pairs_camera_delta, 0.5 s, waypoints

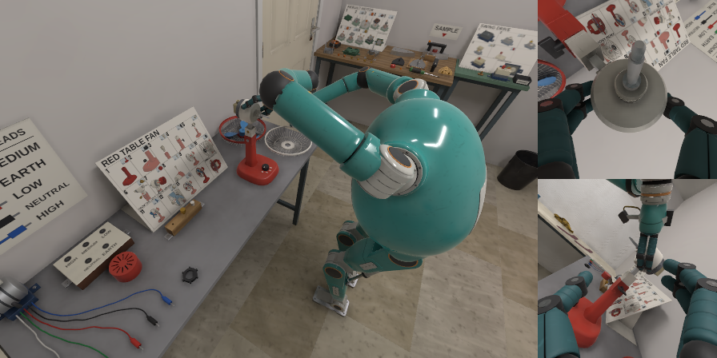R 79 -287 1085, -47 39 -79, -43 -89 -18, 90, tips 0 -54 146, 12 53 147, -12 53 147. L -69 -260 948, -89 35 30, -34 -6 -94, 74, tips 0 48 146, 12 -44 146, -12 -44 146. Base. Camera 796, 2 -70 -71

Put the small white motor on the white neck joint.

R: position x=+0 y=+0 z=+0 grip=+1 thumb thumb_x=+0 thumb_y=+0 thumb_z=+0 index index_x=+0 index_y=+0 index_z=+0 middle middle_x=+0 middle_y=+0 middle_z=+0 | L: position x=+0 y=+7 z=+7 rotation rx=+0.0 ry=-0.1 rz=+0.0 grip=-15 thumb thumb_x=+0 thumb_y=-30 thumb_z=-5 index index_x=+0 index_y=+25 index_z=-4 middle middle_x=+0 middle_y=+25 middle_z=-4 | base forward=+0 left=+0 turn_left=+0.0
